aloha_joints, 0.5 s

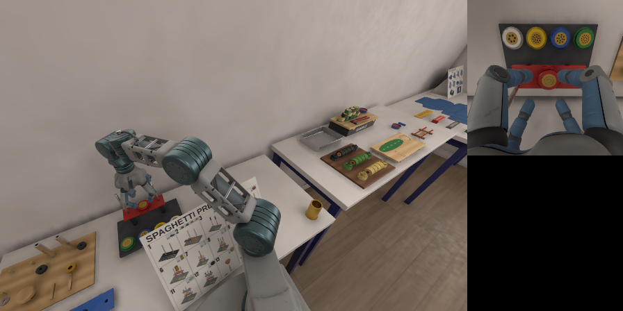R joints 13 -56 41 64 0 75 -8, 580 290 167, 0 0 -100, 63 77 0, 63, tips 0 -41 158, 41 0 158, 0 41 158, -41 0 158. Torso joints 579. Base. Camera 17 129 761, 70 -32 -64, -41 -91 0
[0.234, -0.973, 0.711, 1.111, -0.005, 1.314, -0.140, 0.39, 0.000, -0.041, 0.158, 0.041, 0.000, 0.158, 0.000, 0.041, 0.158, -0.041, 0.000, 0.158, 0.579, 0.000, 0.000, 0.000]

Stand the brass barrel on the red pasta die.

[0.403, -1.005, 0.550, 1.151, -0.010, 1.439, -0.270, 0.40, 0.000, -0.041, 0.158, 0.041, 0.000, 0.158, 0.000, 0.042, 0.158, -0.041, 0.000, 0.158, 0.578, 0.000, 0.000, 0.000]
